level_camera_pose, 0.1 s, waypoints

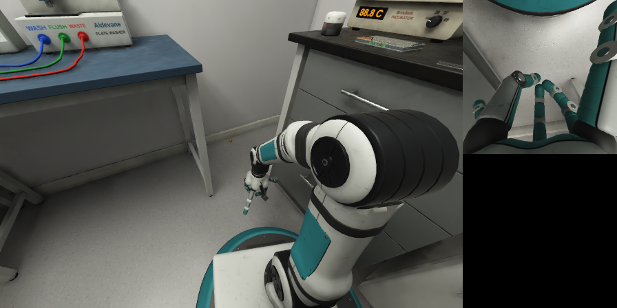R 113 672 414, 0 100 0, -71 0 70, 7, tips 0 -11 147, 113 -37 129, 7 9 147, -7 9 147, -112 -37 130. Base. Head -8 45. Camera 1004, 0 71 71, 100 0 0
R528668353500600500429500570007t500500500i500500500m500500500r500500500l500500500 B500500500 E500500

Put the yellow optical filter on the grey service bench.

R528673353500600500428500569007t500499500m499501500r500501500 E498501
